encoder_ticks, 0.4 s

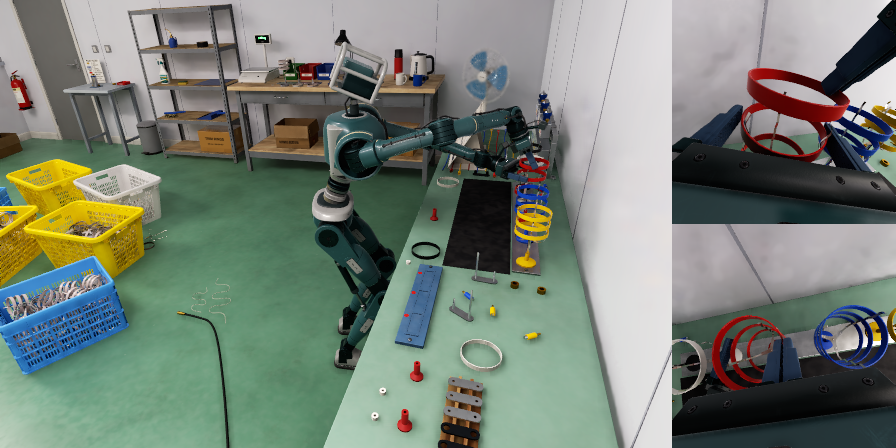R joints 111 15 -113 53 94 -70 51, 696 -167 262, 48 -11 -87, -23 -97 0, 1. L joints 73 6 -81 57 -9 -10 83, 710 -113 202, 76 -65 -9, -65 -76 2, 110. Torso joints 362. Base. Camera 114 -1762 887, -9 88 -47, 100 7 -6
3311,2224,766,2651,3114,1254,2629,1,2876,2112,1124,2692,1940,1936,2992,110,362,0,0,2048

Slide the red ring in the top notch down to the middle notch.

3311,2224,766,2651,3114,1254,2630,0,2880,2058,1135,2599,1935,1974,2987,110,362,0,0,2048
